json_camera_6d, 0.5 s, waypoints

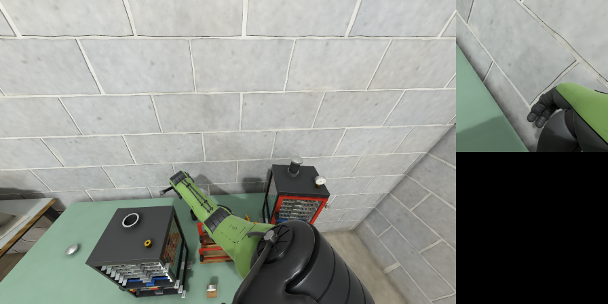R -276 227 855, 0 79 61, -48 -54 70, 58, tips 15 11 124, 24 83 125, 6 83 125, -10 40 66. Base. Head -51 36. Camera 1614, 0 -81 -59
{"arm": {"position": [-0.276, 0.227, 0.855], "rotation": [-0.879, 0.290, -0.378, -0.476, -0.537, 0.696], "gripper": 0.058, "thumb": [0.015, 0.011, 0.124], "index": [0.024, 0.083, 0.125], "middle": [0.006, 0.083, 0.125], "ring": [-0.010, 0.040, 0.066]}, "base": [0.000, 0.000, 0.000], "head": [-0.891, 0.628]}

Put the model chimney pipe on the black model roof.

{"arm": {"position": [-0.207, 0.338, 0.898], "rotation": [-0.868, 0.340, -0.361, -0.493, -0.509, 0.705], "gripper": 0.058, "thumb": [0.015, 0.011, 0.124], "index": [0.024, 0.083, 0.126], "middle": [0.006, 0.083, 0.125], "ring": [-0.010, 0.040, 0.067]}, "base": [0.000, 0.000, 0.000], "head": [-0.891, 0.628]}
